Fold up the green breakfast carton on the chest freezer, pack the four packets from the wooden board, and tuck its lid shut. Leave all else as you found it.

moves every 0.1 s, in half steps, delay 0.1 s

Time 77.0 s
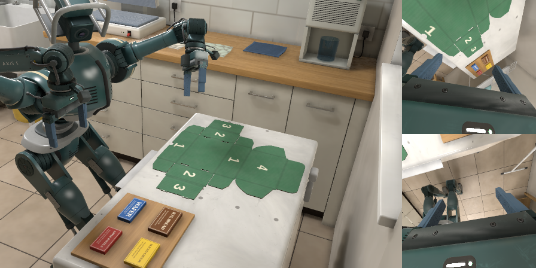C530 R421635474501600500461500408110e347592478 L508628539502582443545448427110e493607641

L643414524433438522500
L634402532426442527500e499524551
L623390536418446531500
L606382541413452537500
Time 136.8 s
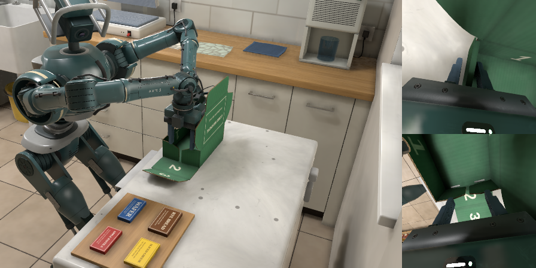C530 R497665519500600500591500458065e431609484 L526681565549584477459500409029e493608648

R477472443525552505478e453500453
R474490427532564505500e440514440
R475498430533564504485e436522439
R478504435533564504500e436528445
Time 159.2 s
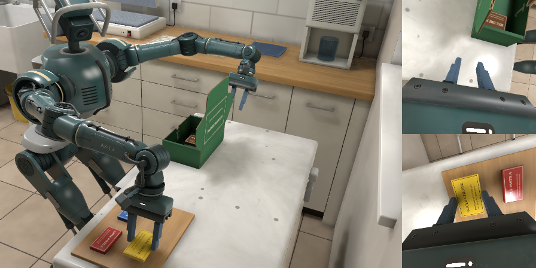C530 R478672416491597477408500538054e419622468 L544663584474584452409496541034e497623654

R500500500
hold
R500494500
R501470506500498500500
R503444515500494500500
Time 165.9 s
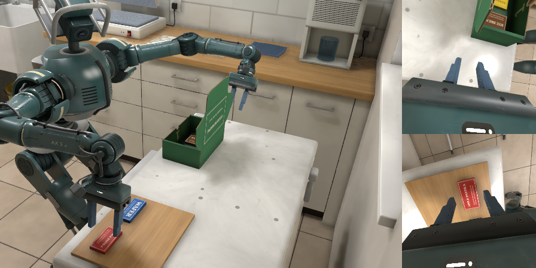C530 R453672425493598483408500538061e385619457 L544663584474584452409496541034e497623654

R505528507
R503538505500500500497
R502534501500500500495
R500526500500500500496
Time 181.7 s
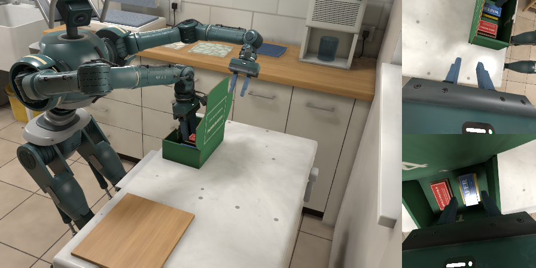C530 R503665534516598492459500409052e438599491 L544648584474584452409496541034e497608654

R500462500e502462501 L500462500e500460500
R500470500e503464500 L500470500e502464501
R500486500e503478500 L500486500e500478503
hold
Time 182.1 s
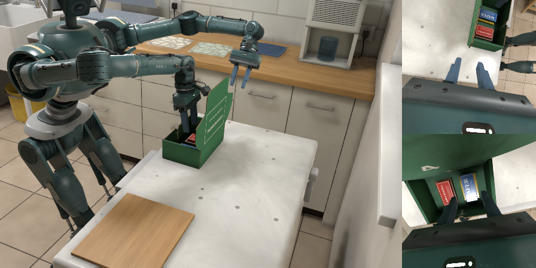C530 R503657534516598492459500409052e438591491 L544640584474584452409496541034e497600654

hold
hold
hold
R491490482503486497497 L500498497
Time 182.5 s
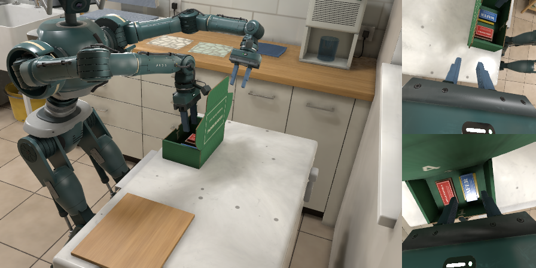C530 R503657534516598492459500409052e439590491 L544640584474584452409496541034e497599654

R484482463504470493494 L498498493
R475476443506458489500 L496498489
R471472437506450489496 L496498489
R468470435507446488500 L498500490
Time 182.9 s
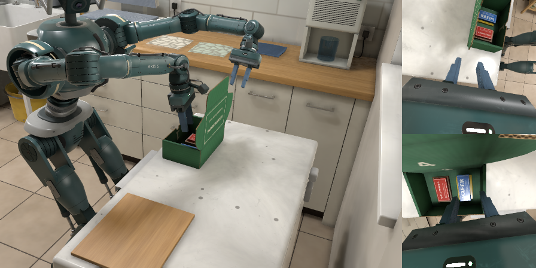C530 R500654528521598498476503403046e431590482 L544640583474584452409496541034e497599653

R468470435507446488496e420514434 L498500490
R470472436507446488500e424516445 L496500489
R477470440506444487500 L498498490498500499500
R490470446506444487500 L498498490
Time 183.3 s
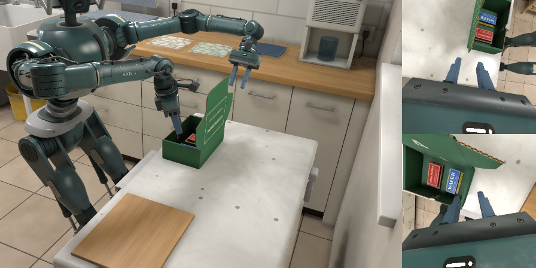C530 R494648516527596510510508401038e415593467 L543640581474584452409496541034e497599652

R503472453506444489497 L498500490
R516472459507444488500 L498500490
R525474463506444487500 L498500490
R535472470506446487500 L497500487
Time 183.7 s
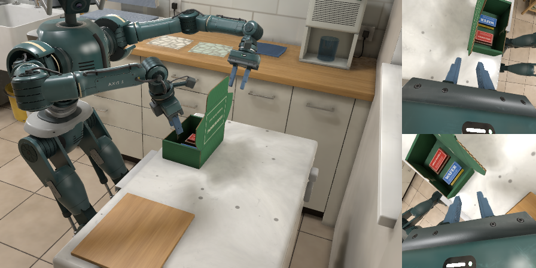C530 R493642505528592526549510413035e408599462 L543639579475584451409497541034e497599652

R540474476506446487500e542506519 L497500487
R542476480506448487500e549502525 L498500490
R538482482505454488500 L498498493
R530494491504466493500 L498498493500502497500
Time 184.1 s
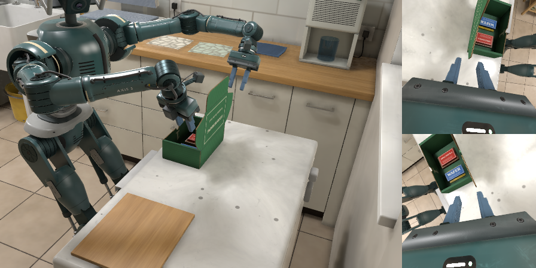C530 R501636498523587543582507443035e415601466 L542640577475584451409496541034e497599650

R521506499502478494500 L499500494
R512508502 L500500497500500500500
hold
hold
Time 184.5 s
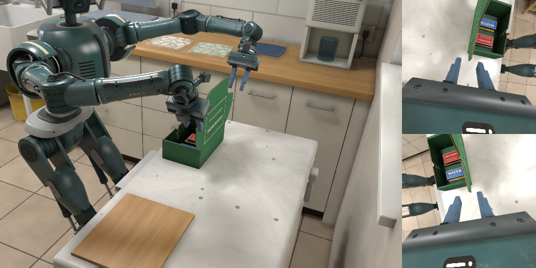C530 R506636497518586549591504459035e422603470 L542639576475584452409497542034e497599650

hold
R509518515498500499497 L492520491498498499497
R516538528498500499490 L484538482
R515548533 L484546479501498498494
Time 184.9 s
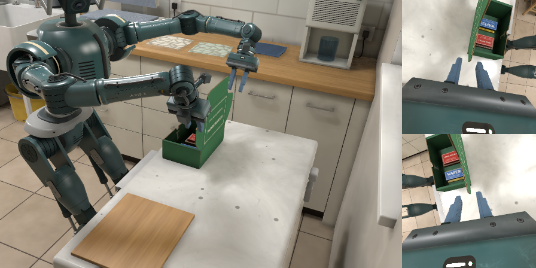C530 R506637498519586548591503458032e422603470 L541641575476584451409498541031e497599651

R510542526500500500493 L488538480501500498487e503506497
R506530518 L491528482500500500500
R504518511501500498482 L495516488500500500482
R502508504 L498510496
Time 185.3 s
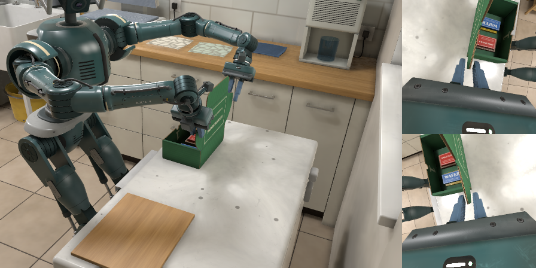C530 R509646503519586548591503458018e424607471 L538649571476584451409498541018e498602651

R500502500500500500500
hold
R500500500499502502500 L500502500500498500500
R496500502499514502500 L496502502498486499500
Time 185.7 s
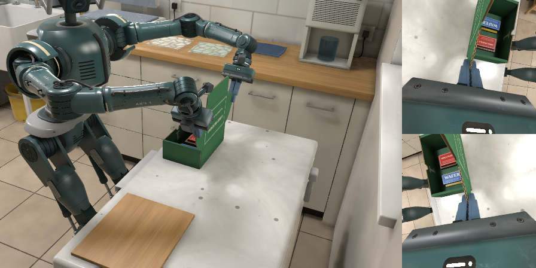C530 R509647504520585548591502458002e424607470 L538650570476584451409498541002e498602650

R488500505499530502500 L489502504498470499500
R480500512498548499500e450480469 L481502505498452496500
R478502518497562497500 L473502504497438495500e473468571
R477502522497568495500 L470504501496432492500
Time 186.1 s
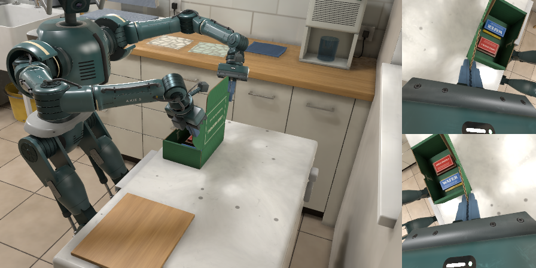C530 R507647506533586540577500437002e418606466 L535650571490584447401499516002e496600658

R478504523496568492500 L470504499493430489500
R484506526498562490500 L474506494492438488500
R488506524498554490500 L478508492490446490500
R491508524499550492500 L479510491490450490500
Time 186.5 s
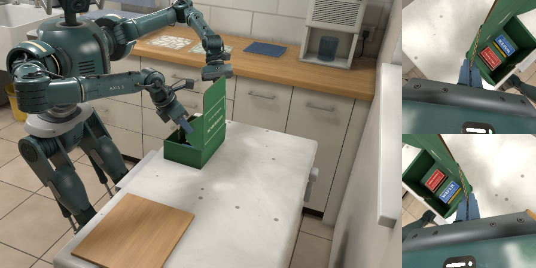C530 R503647510554582518540494409002e408600463 L529650571522581446405506470002e490592669

R494510523499548489500e519504508 L479512488490452490500e503492490
R497512523501548486500 L480514486488452490500e516526487
R505510525503550490500 L488512480488450493500e526542475
R519502521509554502500 L499504473492446506500e529524446
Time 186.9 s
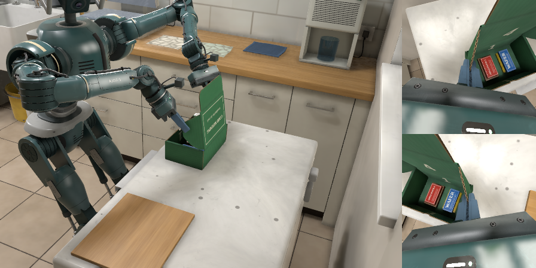C530 R501648514564577499509492401002e411599464 L525651569544575450420509441002e490590668

R525500520512556505500 L505502468494444511500
R519510524506556489500 L499512470485446496500
R508520525499548470500 L491522477479452478500
R505526522494534464500 L491528482477464471500
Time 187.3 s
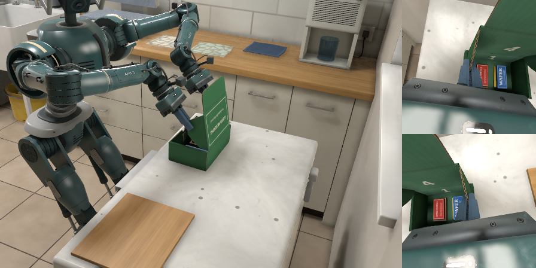C530 R504650519564572474464499407002e424598472 L524653564564569467454502411002e495593656

R506528515491520464500e538526529 L497530485479478469500e518538453
R502530510488508464500e529528521 L498530490481492469500e511540465
R499528507487500469500 L499530494485500467500e511542478
R499528504485494474500 L500528497491506470500e507540482
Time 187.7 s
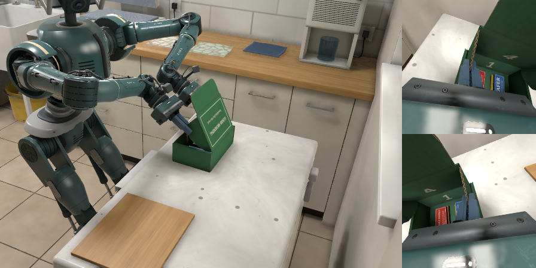C530 R504655521577550460451504413002e432604477 L523658563583547468467495406002e498601646

R500524503485490480500 L501524498496508473500
R500518503486490486500 L503520500499510479500
R500514503491490492500 L501514498503508487500
R502508504494494498500
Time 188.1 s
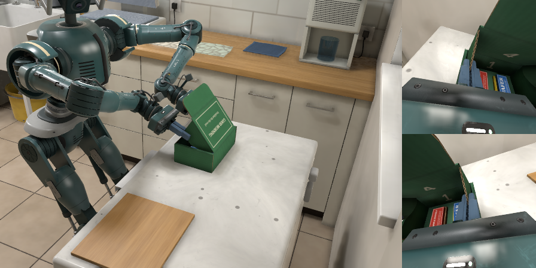C530 R503659520585533459456502410002e433609479 L523661563588529462462497408002e499608644

hold
L501504496503502500500
hold
hold
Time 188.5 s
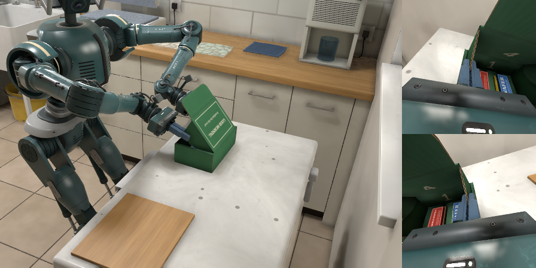C530 R503659520586532459456502410002e433610479 L523662563588528462461498408002e499609645

R503502505500496503514
hold
hold
R501500498
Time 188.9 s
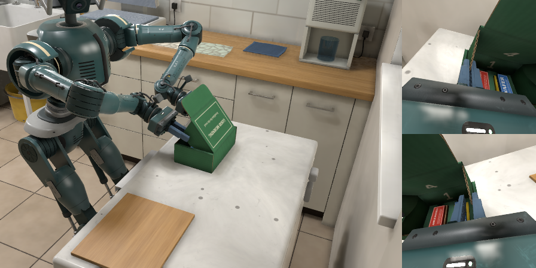C530 R504659521586532460458502409015e433610479 L523662563588528461460498408002e499609645

R490496502499500502504
R464486512499498502500
R450476508496492507504e481474485
R454472477488478521500e442444455
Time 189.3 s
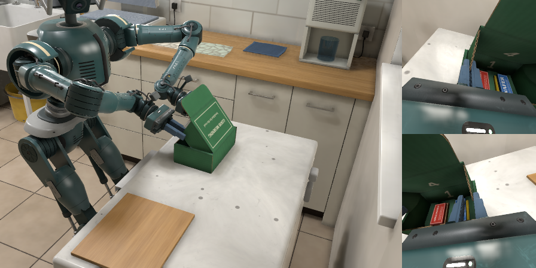C530 R499658523586533462459500409024e433610478 L523662563588528461460498409002e499609645

R471468453482466534505e404422437
R488464451481460539500e392422442
R500456466481460539505e406422467
R509450476480460540500
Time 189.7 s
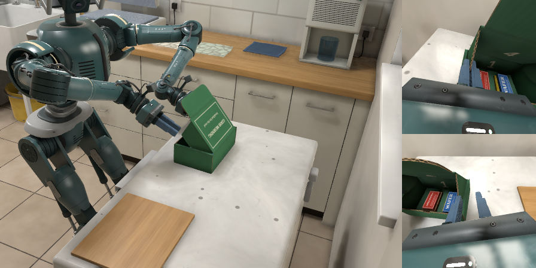C530 R494650515584549477484482403033e417596468 L523662563588528461460498409002e500609644

R514448483480460540506
R519446490481460539500
R519448495481460539508
R522450505478458539500
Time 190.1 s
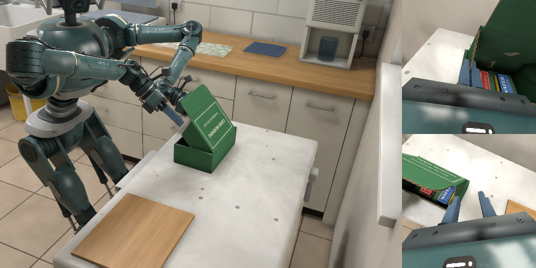C530 R497639511572569491519469407044e404580468 L523662563588528461460498409002e500609644

R523454513478458539510
R525456523480458540500
R529458531480458540511
R534462541480458540500
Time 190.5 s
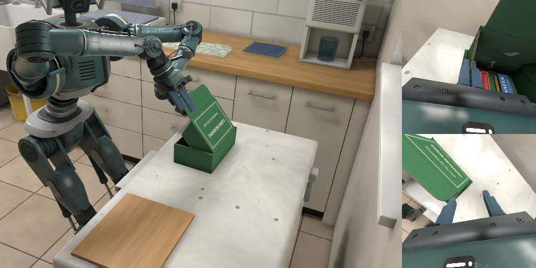C530 R501630514554584497549465420058e409572475 L523662563588528461460499409002e500609644

R543470551481460539510
R556486567482464534500
R564500579484470529506e602516612
R568508582488476521500e592526617
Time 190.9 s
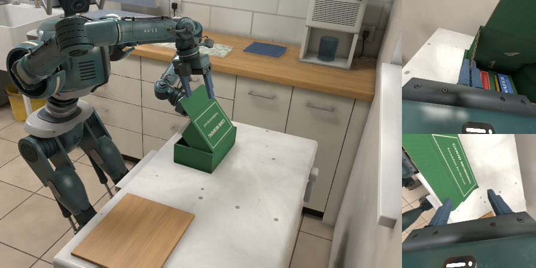C530 R510624524530595497578474443077e427572490 L523662563588528461460499409002e500609644

R560510572490480515500e575534611
R546510554493486512500e555534594
R530506535495492506500
R516502516
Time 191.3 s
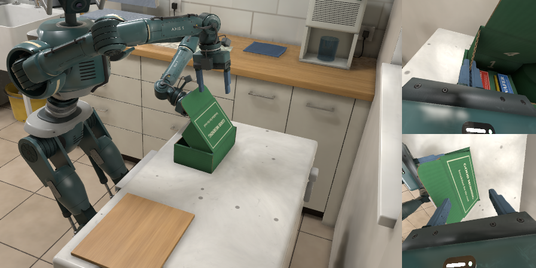C530 R522626540516599493589483458083e444578513 L523662563588528461460499409002e500609644

R506500502500500500503
hold
hold
hold
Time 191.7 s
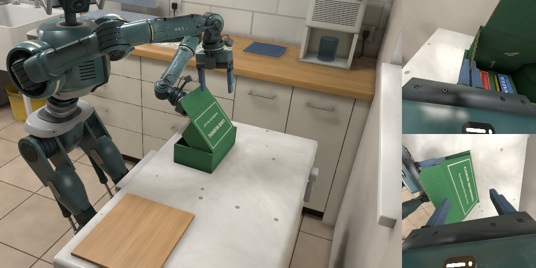C530 R523626542515599493589483458086e446580518 L523662563588528461460499409002e499609644

hold
R476518507502500501500
R453536513502500504500
R452542515505500509500
R467538512507500514500
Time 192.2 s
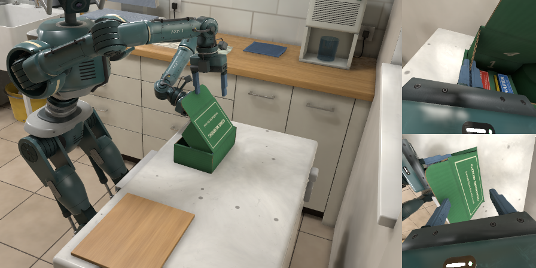C530 R517631543514599494590485458085e444579513 L523662563588527461459499409002e500609644

R478544511507500516500
R482548509507500516497e513524500
R488550505506498515500e513526503
R496550502504498511495e513526503
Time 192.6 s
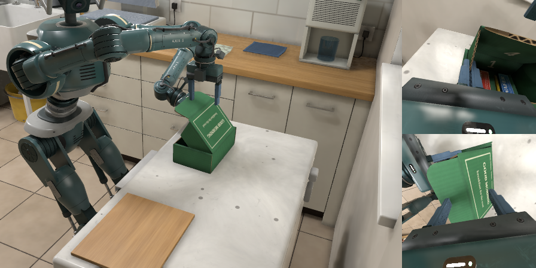C530 R513639545504600499590496457082e445582510 L523662563588527460459498409002e500609644

R500546500
R505540497499500502485
R505534497495500491500
R509526495491500480484
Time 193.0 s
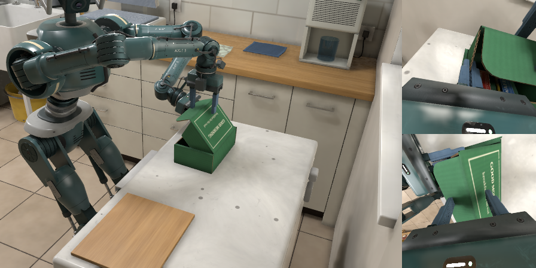C530 R513647545500600500591500458064e447587511 L523662563588528461460499409002e500609644

R511518493486500470500
R512516492483500468490
R512514492483500468490e483468496
R511512493484500469490e485468503
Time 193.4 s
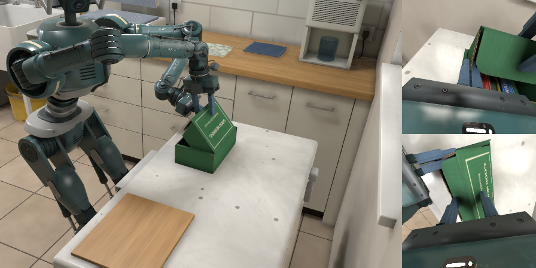C530 R515649544521597490588477459043e444583507 L523662563588528461460499408002e500609644

R512512492486500470490e486472507
R509512495489500473494
R505510497493500484500
R504510498
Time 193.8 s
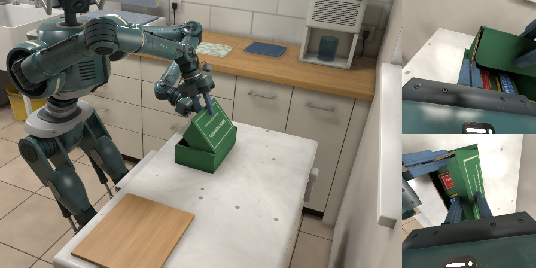C530 R517650544541589482581455462031e441576508 L523662563588528461460499408002e500609644

hold
hold
L500500500499500502513
hold
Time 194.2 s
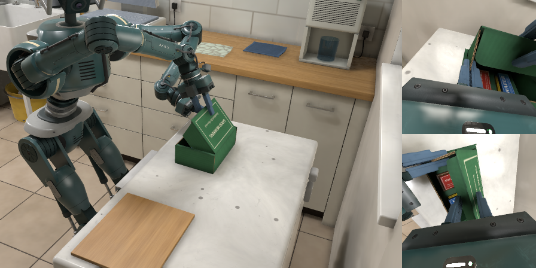C530 R517650543542589481581454462031e440575508 L523662563588528461460499408002e500609644

R501508498
hold
L496500502
L478494511502500501500
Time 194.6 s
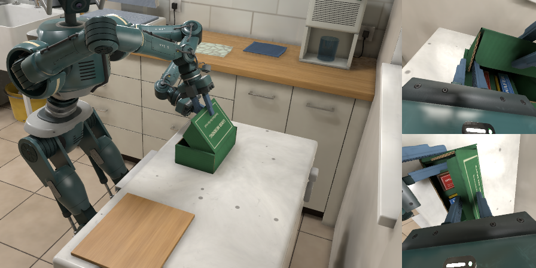C530 R517650543542589481581455462031e440576508 L523662563588528461460498408015e499609644

L460486524503500503509e498486512
L469480550509500518500e490462554
R503508497498500499500 L493476572516500534515e474444598
R503516497493498489500 L512472583520498545500e458436621
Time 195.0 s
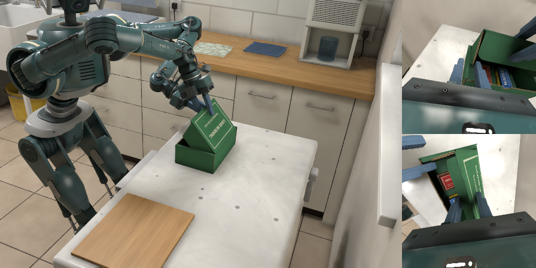C530 R517650543542589482581454462031e440575508 L517659570585537463460499408028e499605649

R501526496489498478500 L519472581520498548511e447440617
R495534496484498469500 L525464577520500548500
R490536500482500465500e508500519 L530456574520500548514
R488538505482500462500e518522512 L531450567519500546500
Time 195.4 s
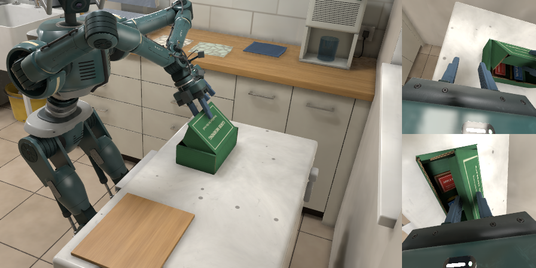C530 R516655543556579475572438468031e440573511 L522652587568568471460500408047e489593673

R489538504484500463500e526540509 L528450557517500542509
R493534502485498467500e527540514 L520460545515500533500
R495530503489500475500e525544505 L515472533512500523500
R496518502502500507500e508530478 L507488516507500514500
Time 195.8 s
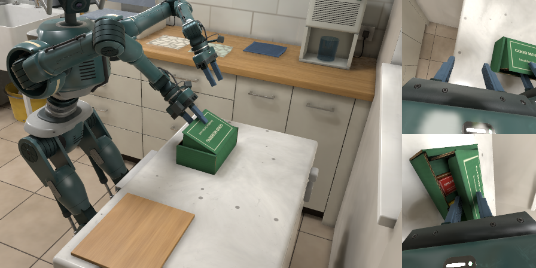C530 R514661544572561468556421475031e444579513 L527643597549585478461499408060e481588681

R495510503517500540503e490510458
R496500502524500556500
R495498503525500557507 L500500500
R492500504525500557500
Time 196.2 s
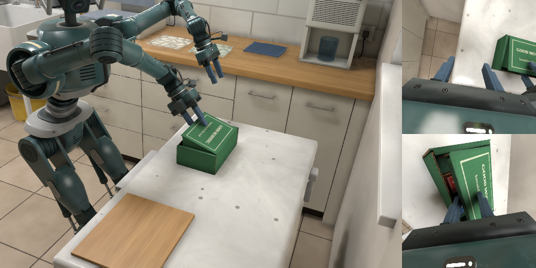C530 R513663545555579475573439468040e443582507 L528641599543588481461500408060e481587681

R491502505525500554509
R486504507523500550500
R486504507520500545511
R484510507515500536500
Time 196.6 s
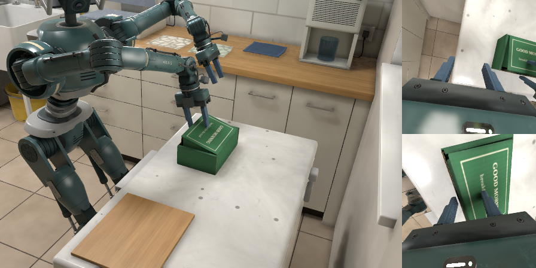C530 R510662546522597491589476461056e444588502 L528641599543588481461500408060e481587681

R485516506511500527507
R485522506506500518500
R489524504502500510500e506512505
R492524504e505508504
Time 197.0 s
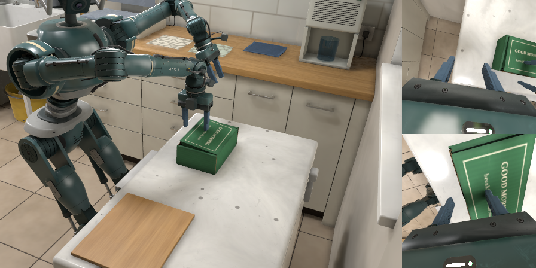C530 R508665547505600498591494460068e447594503 L528641599543588481461500408060e481587681

R496520502e503506503
R499516502
R500510500
hold
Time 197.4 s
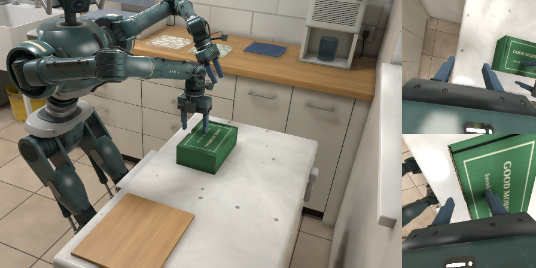C530 R507668548505600498591494460068e447595503 L528641599543588481461500408060e481587681

hold
R500476500
R497442495500500503503
R486414470e472454474
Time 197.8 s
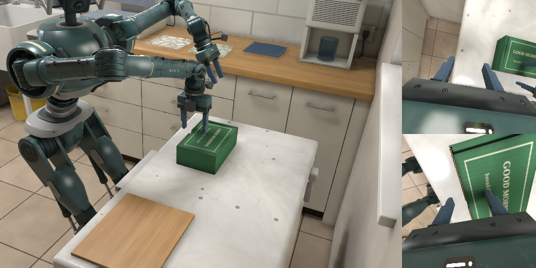C530 R507665548505600498591495460069e447595503 L528641599543588481461500408060e481587681

R469412443e455448450
R456426415e442456429
R448444403500500500503e434468420
R446458401e431478423
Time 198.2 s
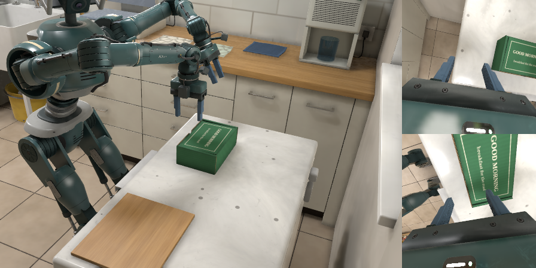C530 R500648534505600498591495460074e439585494 L528641599543588481461500408060e481587681

R452462411e434484435
R462470430e448492452
R474480450e463494469
R488490474
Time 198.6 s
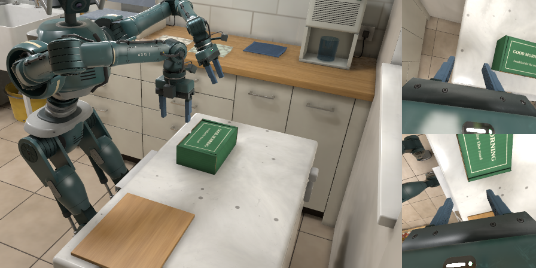C530 R491641518505600498591495460074e425582480 L528641599543588481461500408060e481587681

hold
R500500500
hold
hold
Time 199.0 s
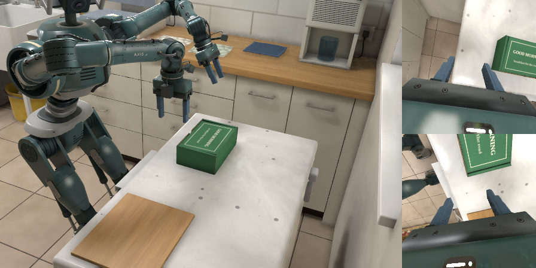C530 R490640516505600498591495460074e423581478 L528641599543588481461500408060e481587681

hold
hold
hold
hold
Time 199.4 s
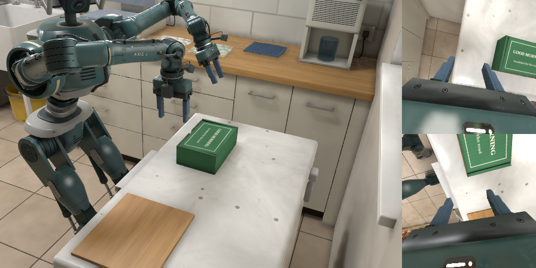C530 R490640516505600498591495460074e423581478 L528641599543588481461500408060e481587681

hold
hold
hold
hold
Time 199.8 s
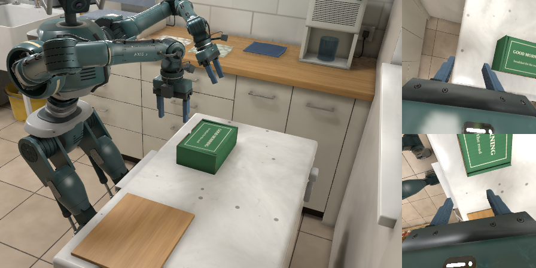C530 R490640516505600498591495460074e423581478 L528641599543588481461500408060e481587681

done
